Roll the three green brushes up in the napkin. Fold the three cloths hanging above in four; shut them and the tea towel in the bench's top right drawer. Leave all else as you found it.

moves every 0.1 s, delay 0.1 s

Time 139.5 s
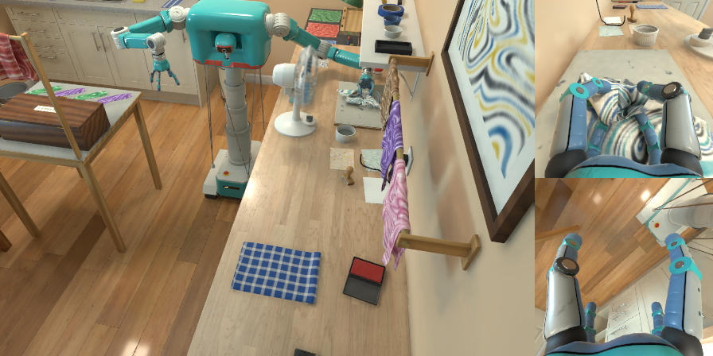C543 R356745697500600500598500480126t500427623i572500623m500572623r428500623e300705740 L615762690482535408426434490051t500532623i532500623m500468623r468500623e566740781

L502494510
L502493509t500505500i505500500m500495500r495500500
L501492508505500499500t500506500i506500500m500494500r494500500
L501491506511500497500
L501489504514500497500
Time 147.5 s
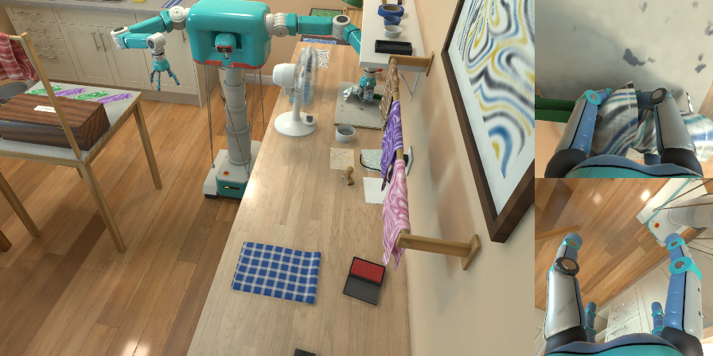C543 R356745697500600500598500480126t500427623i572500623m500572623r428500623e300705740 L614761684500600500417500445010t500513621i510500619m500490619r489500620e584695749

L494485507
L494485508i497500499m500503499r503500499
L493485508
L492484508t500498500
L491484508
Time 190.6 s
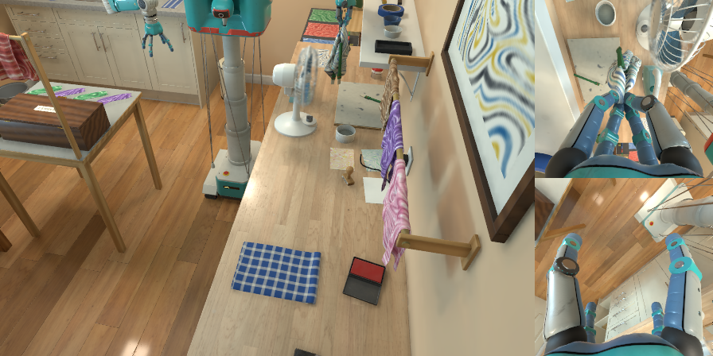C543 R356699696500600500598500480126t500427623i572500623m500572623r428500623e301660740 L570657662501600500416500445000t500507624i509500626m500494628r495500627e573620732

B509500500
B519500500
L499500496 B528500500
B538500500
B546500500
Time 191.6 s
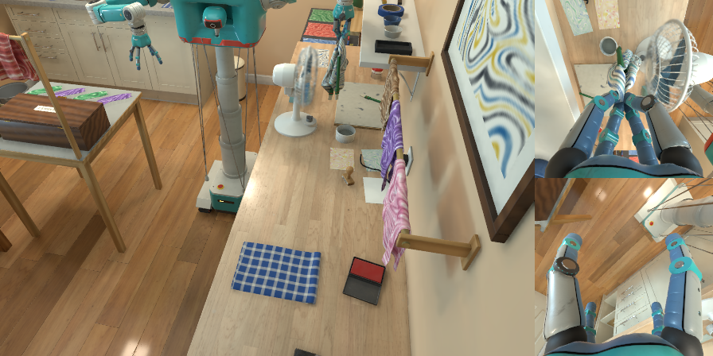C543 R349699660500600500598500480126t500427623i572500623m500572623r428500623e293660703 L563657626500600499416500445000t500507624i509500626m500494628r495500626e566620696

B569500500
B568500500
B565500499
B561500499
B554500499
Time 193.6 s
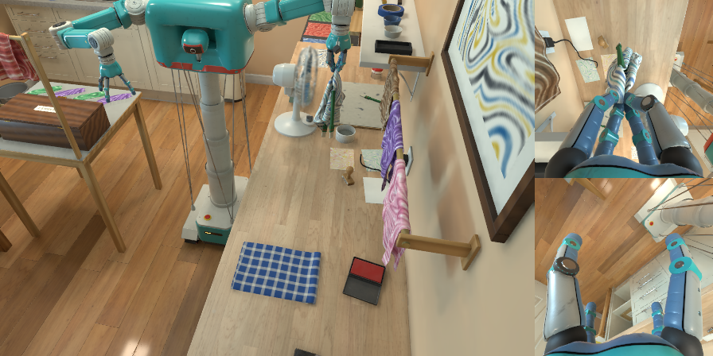C543 R336699597500600500598500480126t500427623i572500623m500572623r428500623e281660640 L550657562501600500416500445000t500507624i509500626m500494628r495500627e553620633

B509500500
B509500500
B510500500
B510500500
B510500500
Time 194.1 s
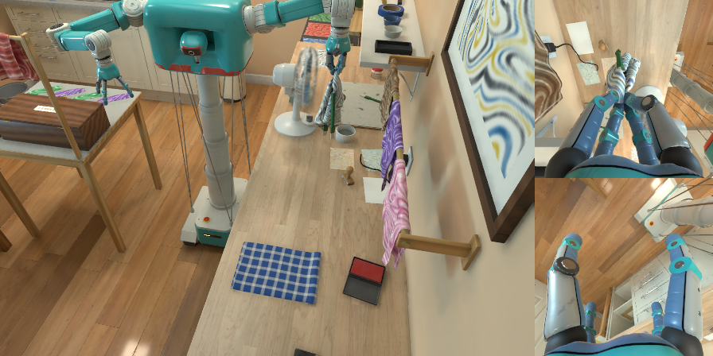C543 R335699592500600500598500480126t500427623i572500623m500572623r428500623e280660636 L549657558501600500416500445000t500507624i509500626m500494628r495500627e553620628

B511500500
B511500500
B511500500
B511500500
B511500500
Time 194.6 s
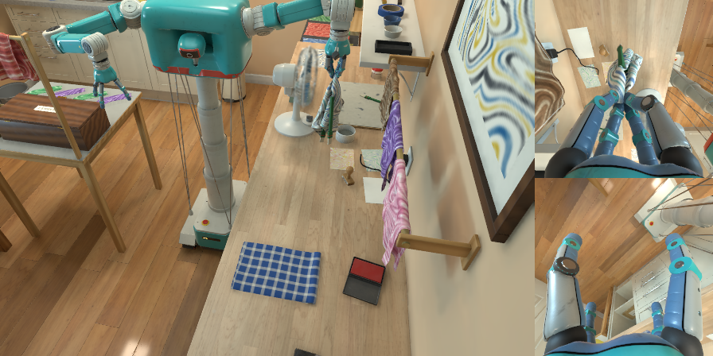C543 R334699587500600500598500480126t500427623i572500623m500572623r428500623e279660630 L548657552501600500416500445000t500507624i509500626m500494628r495500626e551620622

B511500500
B510500500
B510500500
B510500500
B509500500
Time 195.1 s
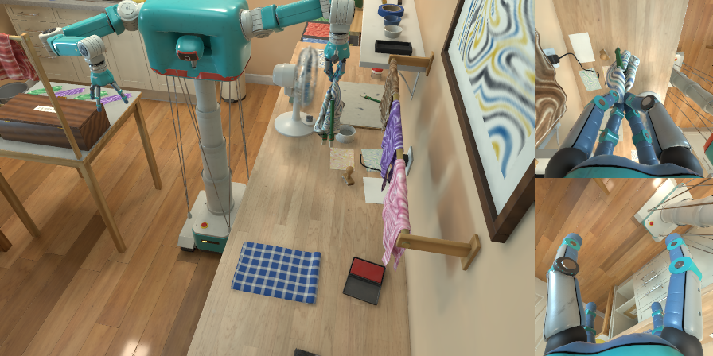C543 R333699581500600500598500480126t500427623i572500623m500572623r428500623e278660625 L547657546501600500416500445000t500507624i509500626m500494628r495500626e550620617

B509500500
B508500500
B507500500
B507500500
B506500500
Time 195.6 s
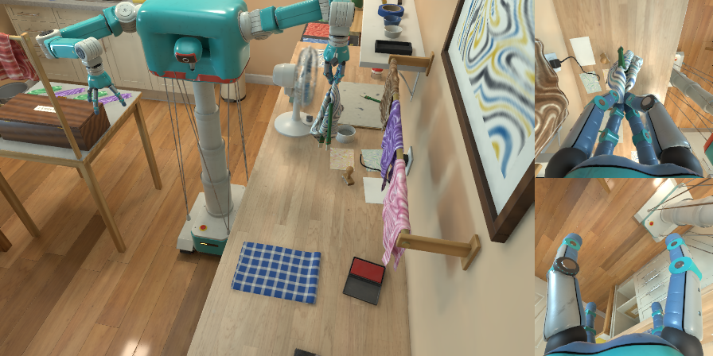C543 R332699577500600500598500480126t500427623i572500623m500572623r428500623e277660620 L546657542501600500416500445000t500507624i509500626m500494628r495500627e549620612

B505500500
B504500500
B503500500
B502500500
hold
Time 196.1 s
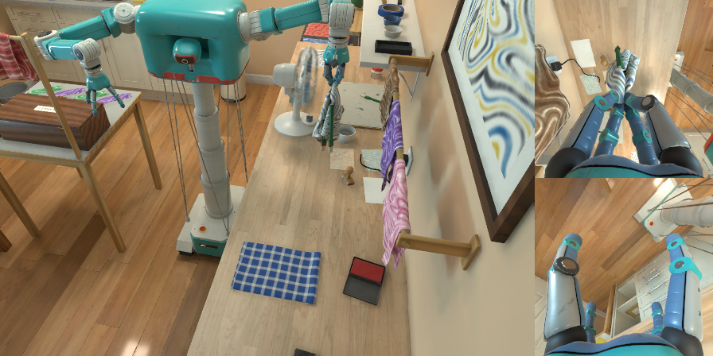C543 R332699574500600500598500480126t500427623i572500623m500572623r428500623e276660618 L545657539501600500416500445000t500507624i509500626m500494628r495500627e549620610

hold
hold
hold
hold
hold
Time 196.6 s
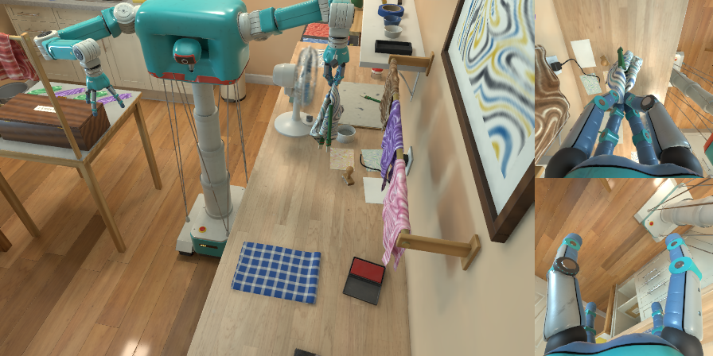C543 R332699574500600500598500480126t500427623i572500623m500572623r428500623e276660617 L545657539501600500416500445000t500507624i509500626m500494628r495500627e549620610

hold
hold
hold
hold
hold
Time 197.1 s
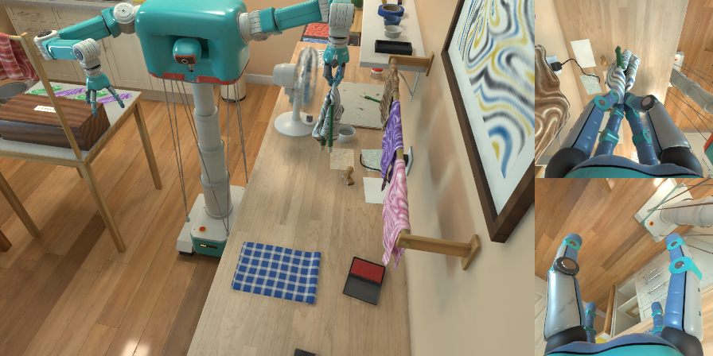C543 R332699574500600500598500480126t500427623i572500623m500572623r428500623e276660617 L545657539501600500416500445000t500507624i509500626m500494628r495500627e549620610

hold
hold
hold
hold
hold
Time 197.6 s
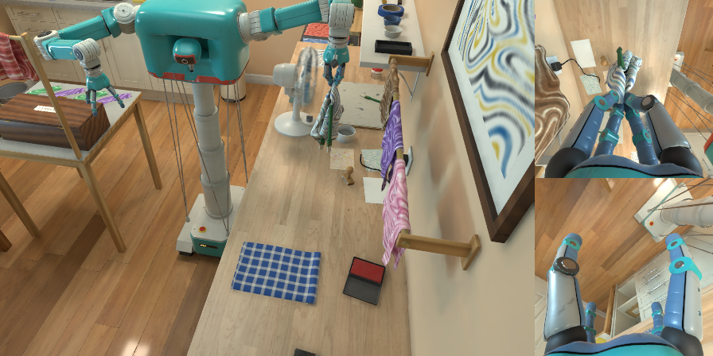C543 R332699574500600500598500480126t500427623i572500623m500572623r428500623e276660617 L545657539501600500416500445000t500507624i509500626m500494628r495500626e549620610

hold
hold
hold
hold
hold
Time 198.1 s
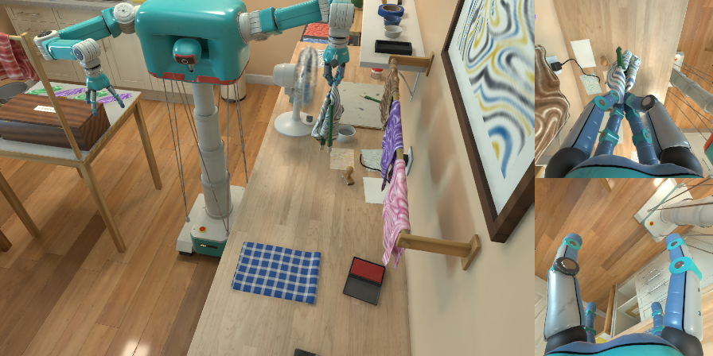C543 R332699574500600500598500480126t500427623i572500623m500572623r428500623e276660617 L545657539501600500416500445000t500507624i509500626m500494628r495500627e549620610

hold
hold
hold
hold
hold
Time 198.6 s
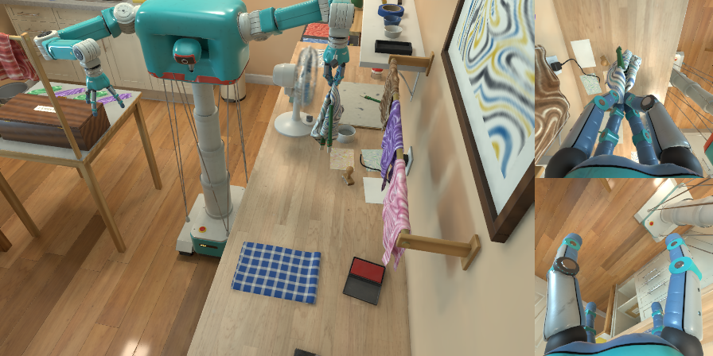C543 R332699574500600500598500480126t500427623i572500623m500572623r428500623e276660617 L545657539501600500416500445000t500507624i509500626m500494628r495500627e549620610

hold
hold
hold
hold
hold
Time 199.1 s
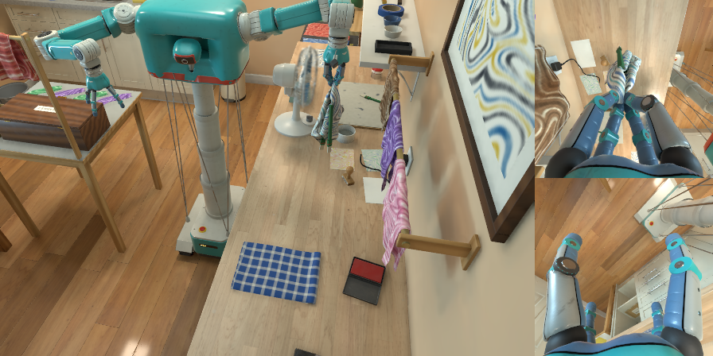C543 R332699574500600500598500480126t500427623i572500623m500572623r428500623e276660617 L545657539501600500416500445000t500507624i509500626m500494628r495500626e549620610

hold
hold
hold
hold
hold
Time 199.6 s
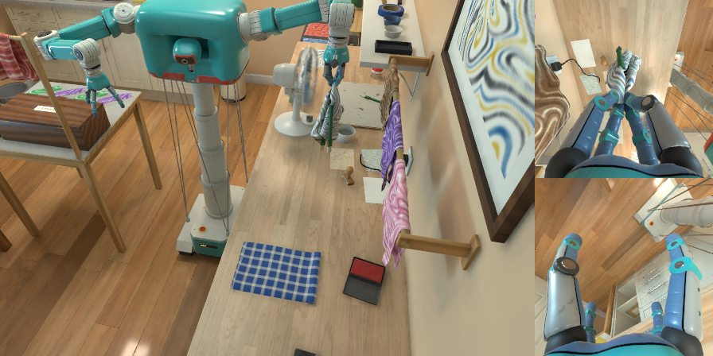C543 R332699574500600500598500480126t500427623i572500623m500572623r428500623e276660617 L545657539501600500416500445000t500507624i509500626m500494628r495500626e549620610

hold
hold
hold
L494508500
L488517499
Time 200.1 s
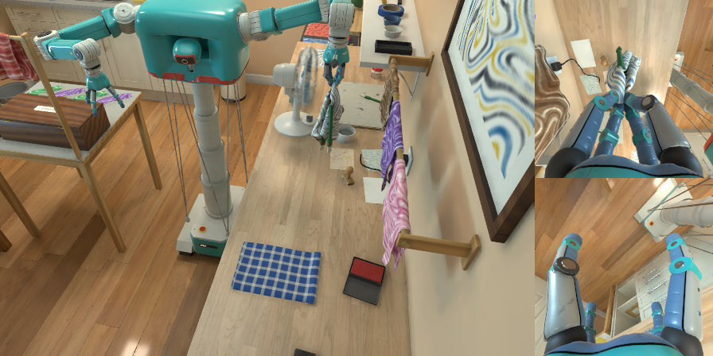C543 R332699574500600500598500480126t500427623i572500623m500572623r428500623e276660617 L545657539501600500416500445000t500507624i509500626m500494628r495500627e549620610

L485521499
L485520498
L485520498
L486520498
L487521499e498497499
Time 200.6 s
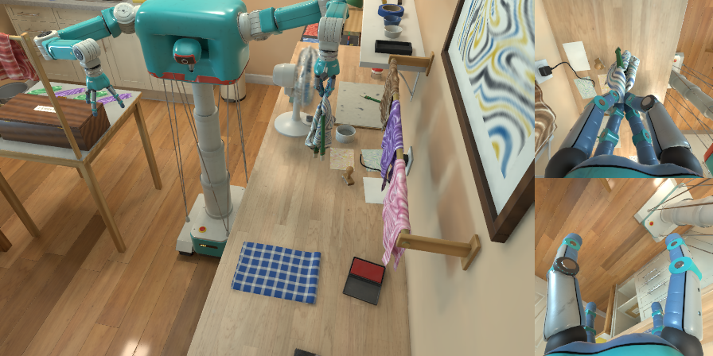C543 R332699574500600500598500480126t500427623i572500623m500572623r428500623e276660617 L538668538501600500416500445000t500507624i509500626m500494628r495500626e549621609

L489521499e497495498
L491519498497500501500
L493520499496500501500
L495521500495500501500
L497521500494500502500
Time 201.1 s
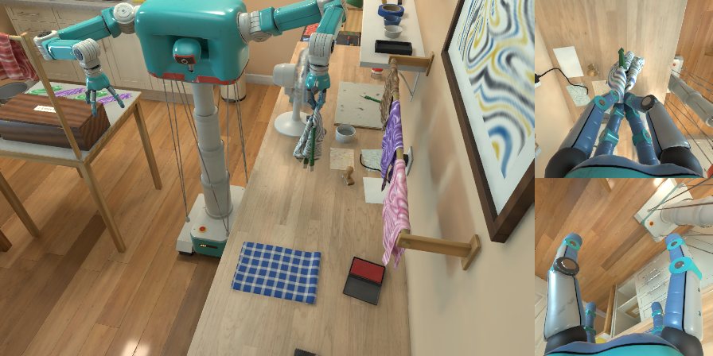C543 R331699574500600500598500480126t500427623i572500623m500572623r428500623e276660617 L532680536500600497416498445000t500507624i509500626m500494628r495500626e549620609

L498520500494499502500
L497520500494499501500
L497520499494500501500
L498521499494500501500
L498521499494500502500
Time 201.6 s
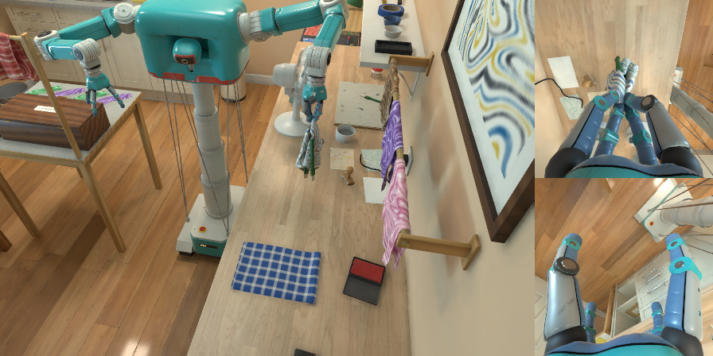C543 R332699574500600500598500480126t500427623i572500623m500572623r428500623e276660617 L530692536498599486417491445000t500507624i509500626m500494628r495500626e551624611

L498520500495500502500
L499510500
L499502501
hold
hold
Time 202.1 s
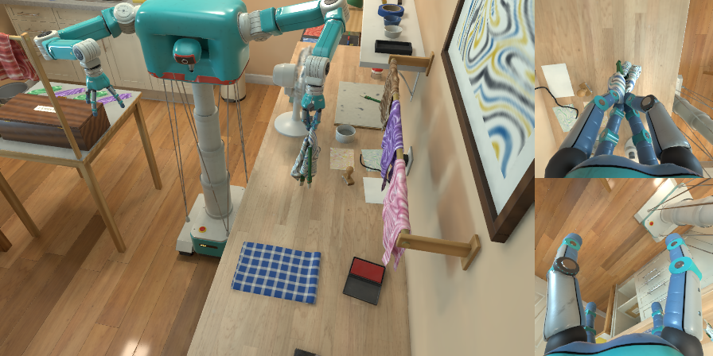C543 R332699574500600500598500480126t500427623i572500623m500572623r428500623e276660617 L530700535496598480417485446000t500507624i509500626m500494628r495500626e551625612

hold
hold
L501499501
hold
hold
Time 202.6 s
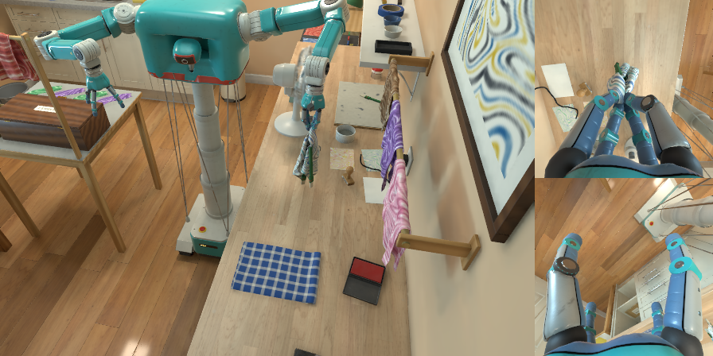C543 R332699574500600500598500480126t500427623i572500623m500572623r428500623e276660617 L530700535496598480417485446000t500507624i509500626m500494628r495500626e552625612

hold
hold
hold
hold
hold
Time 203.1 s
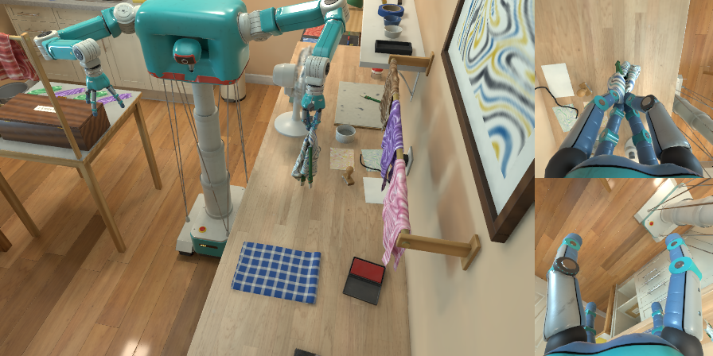C543 R332699574500600500598500480126t500427623i572500623m500572623r428500623e276660617 L530700535496598480417485446000t500507624i509500626m500494628r495500626e552625612

hold
hold
hold
hold
hold
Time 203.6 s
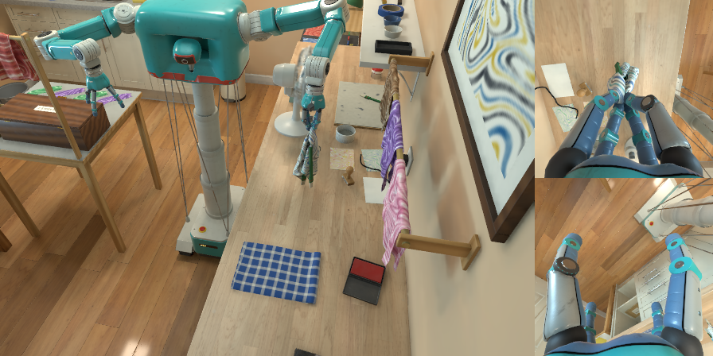C543 R332699574500600500598500480126t500427623i572500623m500572623r428500623e276660617 L530700535496598480417485446000t500507624i509500626m500494628r495500626e552625612

hold
hold
hold
hold
hold
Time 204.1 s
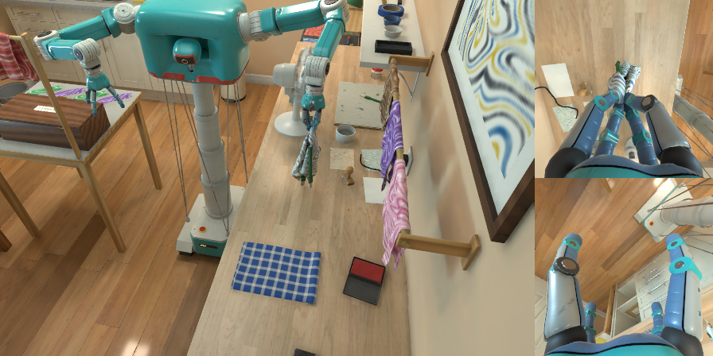C543 R332699574500600500598500480126t500427623i572500623m500572623r428500623e276660617 L530700535496598480417485446000t500507624i509500626m500494628r495500626e552625612

hold
hold
hold
hold
hold
